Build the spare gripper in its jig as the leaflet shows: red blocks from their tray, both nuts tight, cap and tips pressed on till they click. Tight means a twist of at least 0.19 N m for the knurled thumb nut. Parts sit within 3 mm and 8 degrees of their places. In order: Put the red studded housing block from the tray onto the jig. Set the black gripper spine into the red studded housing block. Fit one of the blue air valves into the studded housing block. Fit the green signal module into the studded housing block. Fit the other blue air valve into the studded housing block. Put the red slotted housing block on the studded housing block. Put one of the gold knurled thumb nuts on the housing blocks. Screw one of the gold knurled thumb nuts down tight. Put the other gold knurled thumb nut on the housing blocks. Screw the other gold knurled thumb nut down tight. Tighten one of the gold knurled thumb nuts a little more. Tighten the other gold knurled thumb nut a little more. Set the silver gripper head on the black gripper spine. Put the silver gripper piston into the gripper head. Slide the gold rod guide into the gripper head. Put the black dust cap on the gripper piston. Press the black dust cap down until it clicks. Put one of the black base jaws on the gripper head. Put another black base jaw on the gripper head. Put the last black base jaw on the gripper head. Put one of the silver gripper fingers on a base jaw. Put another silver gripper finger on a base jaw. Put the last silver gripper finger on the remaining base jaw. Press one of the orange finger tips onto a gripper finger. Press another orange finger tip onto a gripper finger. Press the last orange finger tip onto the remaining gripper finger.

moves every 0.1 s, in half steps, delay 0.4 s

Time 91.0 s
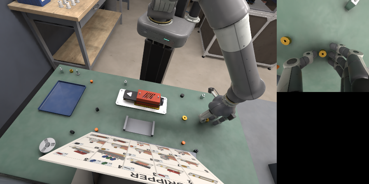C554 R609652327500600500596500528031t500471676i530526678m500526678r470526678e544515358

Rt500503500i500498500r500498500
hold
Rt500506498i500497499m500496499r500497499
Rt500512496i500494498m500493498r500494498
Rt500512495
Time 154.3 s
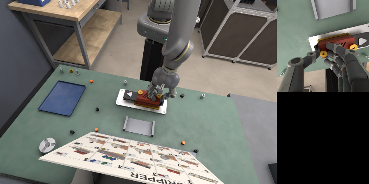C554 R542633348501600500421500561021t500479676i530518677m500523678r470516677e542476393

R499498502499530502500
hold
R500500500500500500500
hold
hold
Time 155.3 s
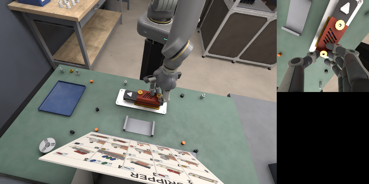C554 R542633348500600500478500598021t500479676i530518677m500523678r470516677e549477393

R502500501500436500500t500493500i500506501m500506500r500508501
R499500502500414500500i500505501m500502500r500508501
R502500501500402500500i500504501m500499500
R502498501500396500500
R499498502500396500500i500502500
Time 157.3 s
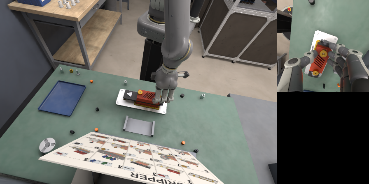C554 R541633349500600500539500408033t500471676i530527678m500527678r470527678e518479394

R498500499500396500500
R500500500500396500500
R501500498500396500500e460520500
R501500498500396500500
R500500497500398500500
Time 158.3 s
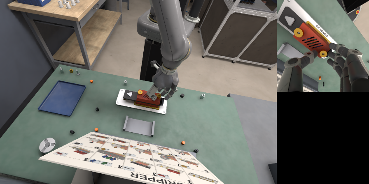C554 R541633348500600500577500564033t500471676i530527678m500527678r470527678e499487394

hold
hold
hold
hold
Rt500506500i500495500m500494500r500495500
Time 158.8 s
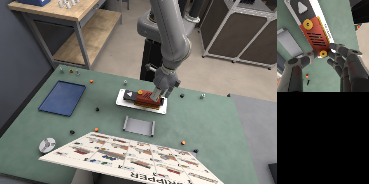C554 R541633348500600500562500578033t500471676i530527678m500527678r470527678e498488394

hold
R499500502i500495500m500494500r500495500
Rt500505500i500495500m500499499r500495500
Rt500503499i500499500m500497499r500499500
R498500499t500507497i500498499m500495498r500498499
Rt500511495i500496498m500491497r500496498
Rt500510496
R500500500500516500500t500511496i500495499m500489497r500496499
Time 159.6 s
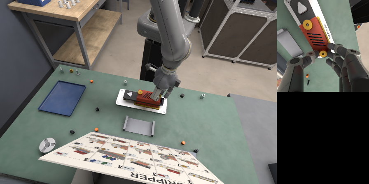C554 R541633348500600500562500578023t500477676i530521678m500523679r470521678e498488394

R499498502500548500500
R500498503500578500500r500498500
R500500503500594500500m500488497e524486498
R500500503500600500500t500509497
R500498503502602501500t500508498
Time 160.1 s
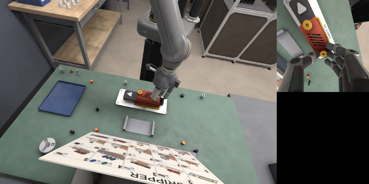C554 R541633348500600500570500571021t500480675i530516676m500523678r470517676e499487394

R502498501502604501500t500507498i500501500
R502500501500604500500t500507498m500489497r500501500
R500500503500604500500t500507498m500491498
R500500500500604500500t500506498i500501501
R500500500500602500500i500501501m500492498r500501501e532490501
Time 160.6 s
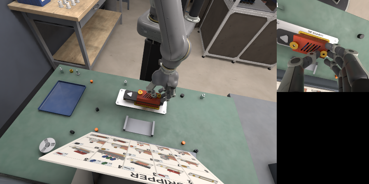C554 R541633349500600501599500488020t500479675i530515676m500523679r470515676e508483393

R500500500500602500500t500505499m500491498
R502500501500604500500t500504499i500501500m500492498r500501501
R503500500502604501500r500501500
R503500500502604501500t500503499i500501500m500493498
R500500500500604500500i500502500r500502500e530494500
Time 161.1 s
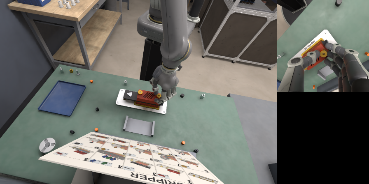C554 R541633349501600500544500410021t500479675i530517677m500523679r470516677e517479394

R500500500499602502500t500502499
R501500498500602500500t500503499
R501500498500602500500t500504498m500493497r500499500
R501500498500604500500t500506498i500499500m500492497
R501500498500604500500
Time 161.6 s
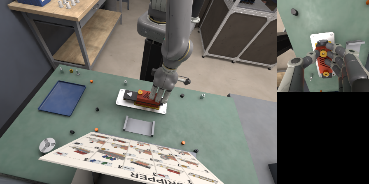C554 R542633349500600500448500415021t500478676i530518677m500523679r470518677e527477393

R501498498500602500500t500507498i500498500m500491498r500498500e530498500
R500498497499602502500t500507498
R498500499500602503500
R498500499502604501500m500492498
R498500499500604500500t500505498r500501500
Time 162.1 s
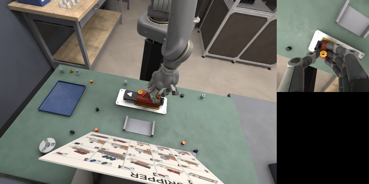C554 R542633349501600500400501507021t500479676i530518677m500523679r470517677e536476393

R497500500500596500500t500504499i500501500m500493498e523500503
R497500500500586500500t500503499r500502500
R497500500500562500500
R500500500500528500500
hold
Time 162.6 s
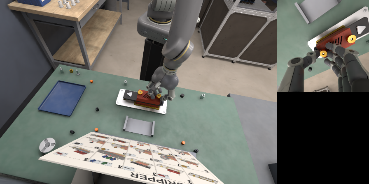C554 R542633348500600500450500586021t500478676i530517677m500523679r470517677e545476393

Rt500504499m500492497
hold
R500500500499500502500t500502499m500496499
R500500500500504500500t500500499m500500501
R500498500500506500500t500498500i500502500m500502500r500502500
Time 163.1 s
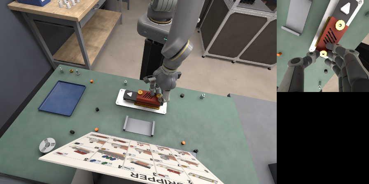C554 R542633348501600500476500597021t500478676i530518677m500522679r470518677e547477393

R499500502500506500500t500497500i500503500m500503500r500503500
R500500500500486500500t500496500i500505500m500504499r500505500
R500500500500452500500t500494500i500506500m500505499r500506500
R500500500500424500500i500506501m500503499r500506501
R500500503500406500500
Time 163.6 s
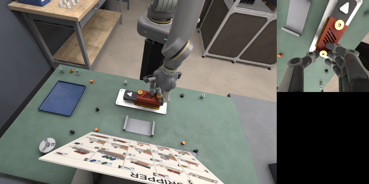C554 R542633348500600500478500598026t500476676i530520677m500525679r470520677e548477393

R502500501500398500500i500503501m500499500
R502500501500396500500m500499500
R500500503500396500500r500501500e460500500
R500500503500398500500
R499500502501398498500
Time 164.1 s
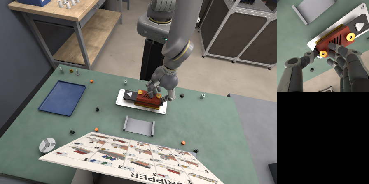C554 R542633348500600500414500551034t500471676i530526678m500528678r470526678e542476393

R499500502501396498500
R500500500500396500500
R499500502500396500500
R499500502500396500500
R499500502501398498500
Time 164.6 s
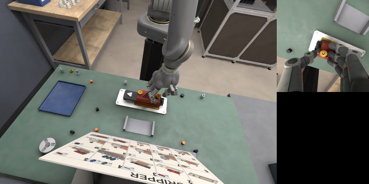C554 R542633349500600500411500455034t500471676i530527678m500528678r470527678e532477393

R499500502501398498500
R497500500500396500500e456508502
R497500500500396500500
R498500499500398500500
R498500499500398500500
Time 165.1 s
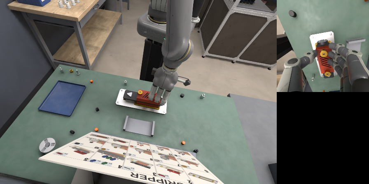C554 R542633349500600500489500401034t500471676i530527678m500528678r470527678e523478393

R498500499500396500500
R498500499501396498500
R498500499501396498500
R498500499500396500500
R501500498500396500500
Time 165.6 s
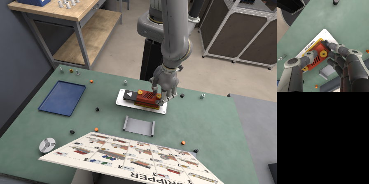C554 R541633349500600500578500437034t500471676i530527678m500528678r470527678e513481394

R501500498500396500500
R500500497500396500500e466518499
R500500500500402500500
R500500500500414500500
R502500501500438500500
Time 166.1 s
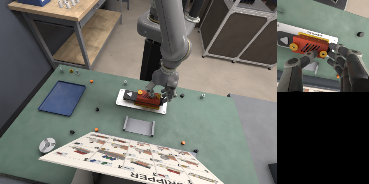C554 R541633348500600500597500522034t500471676i530527678m500528678r470527678e503485394

R501500498500472500500
R500500500
hold
hold
hold
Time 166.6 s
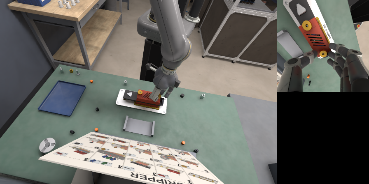C554 R541633348500600500563500578034t500471676i530527678m500528678r470527678e498488394

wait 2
Rt500505500i500495500m500494500r500495500
hold
R501500498t500505500i500495500m500494500r500495500
Rt500505500i500495500m500499500r500495500
Rt500501500i500499500m500498499r500499500
Rt500504498i500498499m500496498r500498499
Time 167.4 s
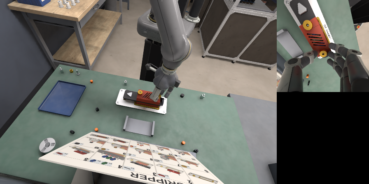C554 R541633348500600501563500578026t500474676i530523678m500524679r470523678e498488394

Rt500508497i500497499m500493498r500497499
Rt500509496i500496498m500493498r500496498
R499500502500518500500t500510497i500495499m500491498r500496499
R499500502500550500500r500497499
R500500503500576500500t500509497i500497499m500490497r500497499
R500500503500594500500t500509497m500489497e522486501
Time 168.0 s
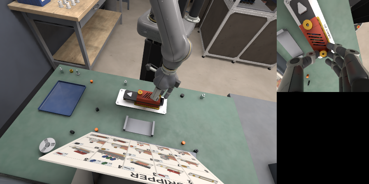C554 R541633348500600501565500576021t500479675i530518677m500523678r470518677e498488393

R500500503500602500500r500498500
R500498503500604500500
R502500501500602500500
R502500501500604500500t500508497
R502498501500604500500t500507498i500500501r500501500e533486500
